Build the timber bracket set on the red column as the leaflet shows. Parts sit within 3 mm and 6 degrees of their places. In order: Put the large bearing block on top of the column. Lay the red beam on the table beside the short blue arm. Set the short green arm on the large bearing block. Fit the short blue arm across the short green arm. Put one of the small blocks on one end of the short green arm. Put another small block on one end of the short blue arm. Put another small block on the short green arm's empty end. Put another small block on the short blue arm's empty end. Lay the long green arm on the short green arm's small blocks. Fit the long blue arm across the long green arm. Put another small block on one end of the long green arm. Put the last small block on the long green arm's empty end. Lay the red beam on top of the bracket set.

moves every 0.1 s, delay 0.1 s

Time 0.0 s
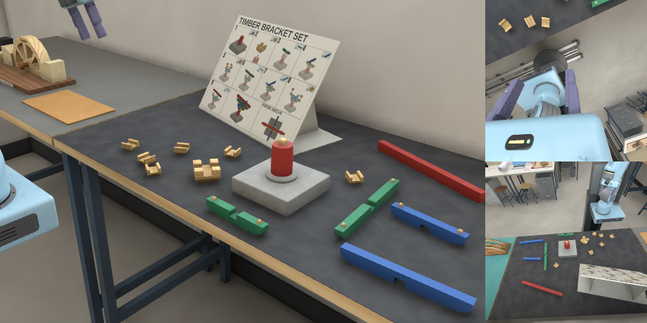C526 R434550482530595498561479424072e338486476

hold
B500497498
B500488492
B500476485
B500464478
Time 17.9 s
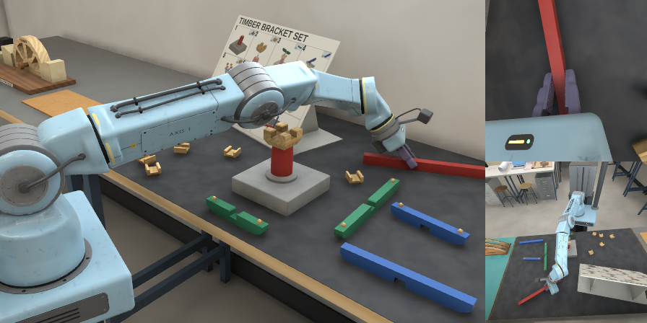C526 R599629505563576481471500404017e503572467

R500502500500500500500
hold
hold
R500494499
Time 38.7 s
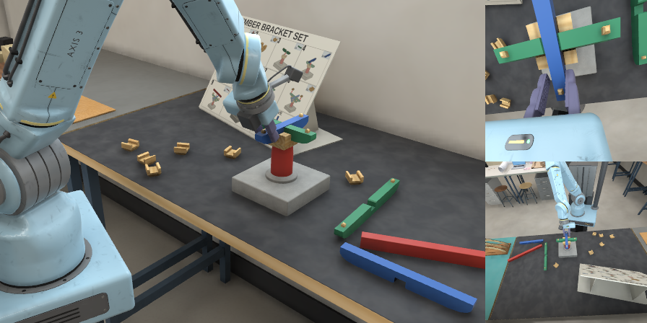C526 R514597472532588536573501432030e464496404

R501498499
R502493498
R501486499500500500519
R499480502
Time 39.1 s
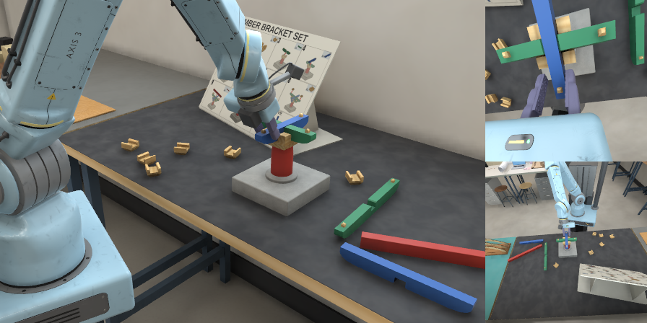C526 R514593471532588536573501432032e463496401

R495480510500504500500
R491486519500510500500
R487492526500513500500e483487536
R485495528500515501500e486491537
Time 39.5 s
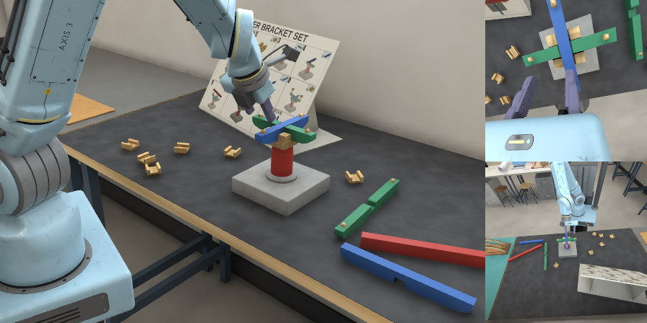C526 R511587479536588531564500424049e456492409

R485498527500516501500e488493537
R485500528500516500500e491496534
R486502527500515501500e496500531
R485505528500516501500e501503530
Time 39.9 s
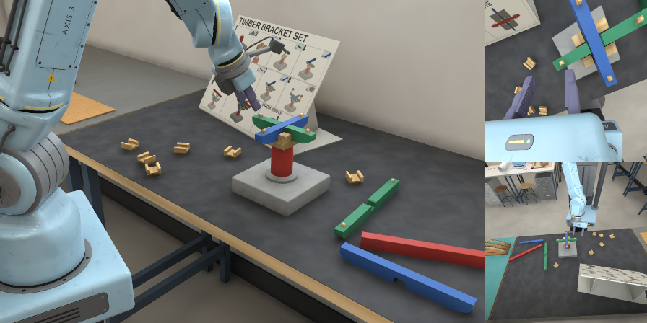C526 R504587492542589520542501409049e453490424

R484507529500517501500
R484510529500518501500
R484512528500518501500
R484516528500518502500
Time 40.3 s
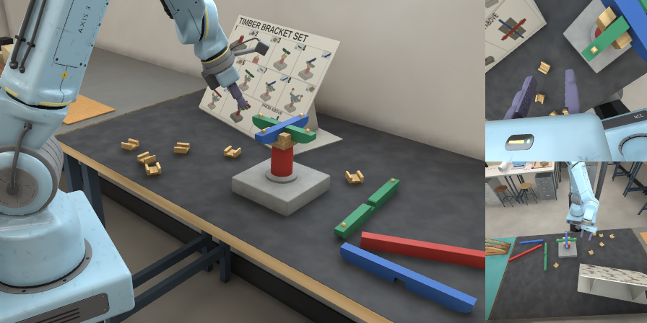C526 R497592505545589507516500401049e456494438

R486519526500517502500
R487523524500517501500
R487525521500517501500
R490528517501517501500
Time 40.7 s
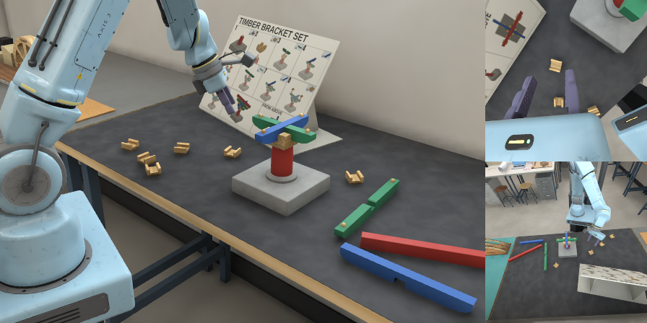C526 R492601513544590497493500400049e460501454

R492531514501518501500
R493534511500517501500e510523531
R495532507500515501500
R498527503501511501500
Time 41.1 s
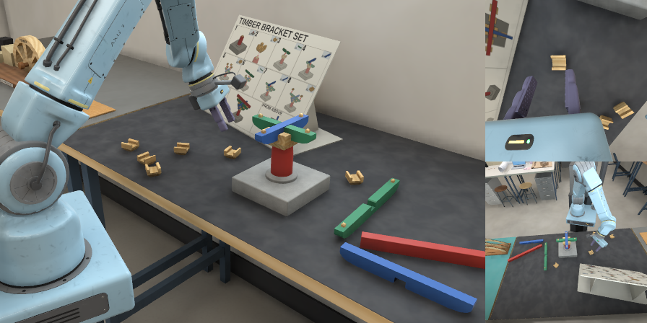C526 R489615518540590486468500405049e464510468

R498520502501506501500
R500510500500503500500
R500503500500501500500
R500500500
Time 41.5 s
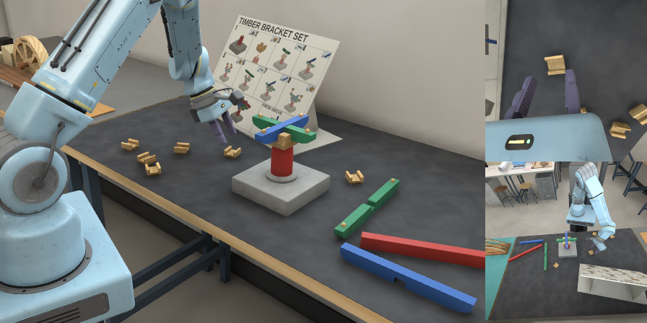C526 R489620519539591484462500407049e465514471

hold
R501501500
R503505499500502500500
R506511498500504500500
R505516499500504501500
